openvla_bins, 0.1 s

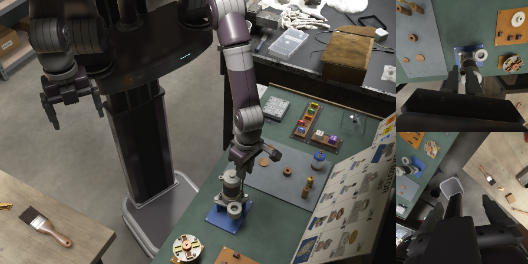R -285 -37 934, 3 68 73, -93 29 -23, 94. L 137 117 1158, 3 68 73, -72 52 -46, 21. Base. Camera 1119, -4 -68 -73

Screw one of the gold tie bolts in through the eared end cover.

128 128 128 128 128 128 255 128 128 128 127 100 98 56 128 128 128
